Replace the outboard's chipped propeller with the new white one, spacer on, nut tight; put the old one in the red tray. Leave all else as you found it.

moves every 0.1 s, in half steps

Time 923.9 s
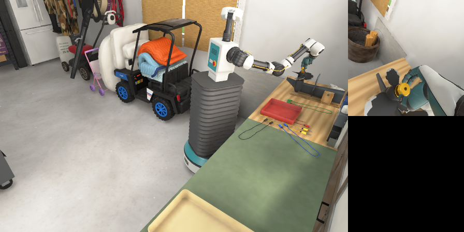C534 R767686702500600500519500598030t516525624i524570625m506570625r490541557l478541551e696673672

R497492503500452500500t500528491i498488497m500488496r499502499
R498492501500454500500t501529490i498487496m500487495
R500492503500456500500
R497488503502468499500t501528491i498487497
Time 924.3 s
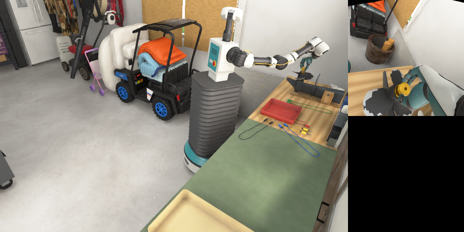C534 R767685702499600500488500599030t516525624i524570625m506570625r490543556l478542551e698659673

R497486503
hold
R497490503500500500500
Rt500525492i498488497m500488496
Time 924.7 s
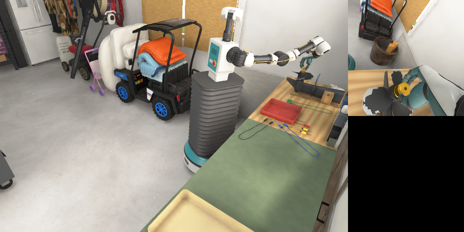C534 R767684702500600500481500598030t516526624i524570625m506570625r490543556l478542551e699654674

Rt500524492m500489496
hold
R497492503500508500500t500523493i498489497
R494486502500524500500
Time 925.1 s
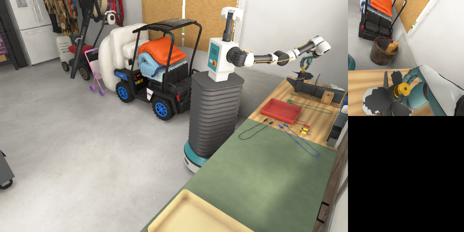C534 R767684702500600500481500598030t516525624i524570625m507570625r490543556l478542551e699654674

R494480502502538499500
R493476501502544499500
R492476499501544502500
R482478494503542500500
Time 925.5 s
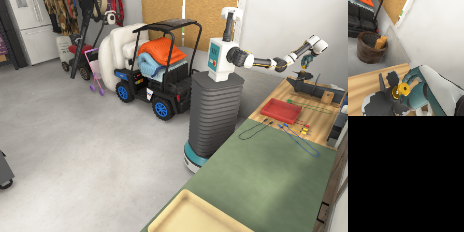C534 R767680702500600501509499600030t514525624i524570625m507570625r490543556l478542551e697667672

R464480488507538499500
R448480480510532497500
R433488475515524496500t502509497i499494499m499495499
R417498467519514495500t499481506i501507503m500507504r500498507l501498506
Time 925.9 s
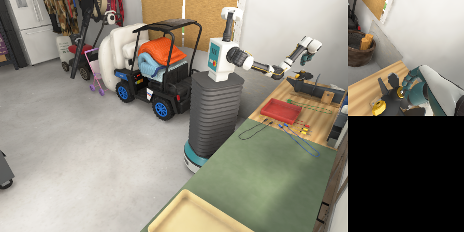C534 R759677699503600507531493595000t516548618i522559622m506559621r490543556l478542551e693682666

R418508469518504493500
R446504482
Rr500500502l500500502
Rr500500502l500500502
